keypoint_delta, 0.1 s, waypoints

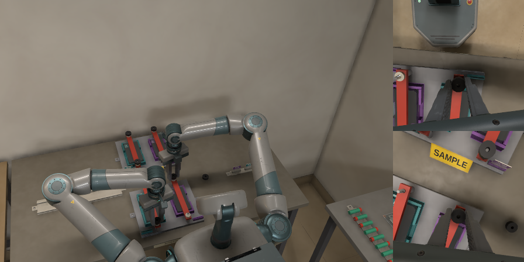R -44 1303 1198, 0 100 0, 83 0 55, 31. L -100 1303 949, 0 100 0, -84 0 -55, 29. Base. Camera 1379, 3 65 76, 100 -5 0

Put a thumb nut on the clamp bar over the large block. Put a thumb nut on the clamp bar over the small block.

R500500500504501520500501478 L500502500521499524479499476 B500501500
